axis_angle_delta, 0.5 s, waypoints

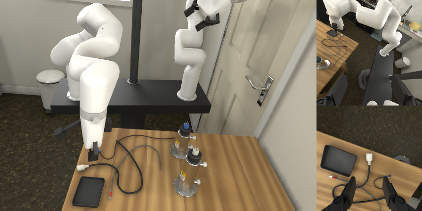R 664 -192 97, 0 -9 -100, -97 -22 2, 58. L 302 191 434, 5 -77 -63, -91 -30 29, 89. Camera 1193 -111 668, -79 18 -59, 15 98 11

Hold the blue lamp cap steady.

right position: 0.6 -3.6 -3.0; rotation: 0.99 0.06 -0.12 5.3; gripper: 5.8
left position: 0.0 0.0 0.0
